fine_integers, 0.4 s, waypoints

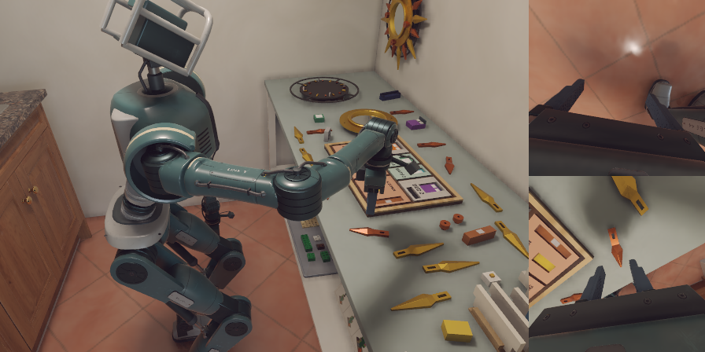R 544 -211 901, 0 0 -100, -38 -93 0, 44. L 95 374 295, -1 1 -100, 0 -100 -1, 110. Base. Camera 182 -969 1532, 9 83 -56, 99 -14 -4
54377,-21141,90061,30808,-6030,75,4386,9540,37437,29455,-31327,-24,105,11000,0,0,0

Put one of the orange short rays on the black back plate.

54488,-21323,81284,30920,-5911,70,4386,9550,37482,29473,-31307,-21,117,11000,-1,-2,0
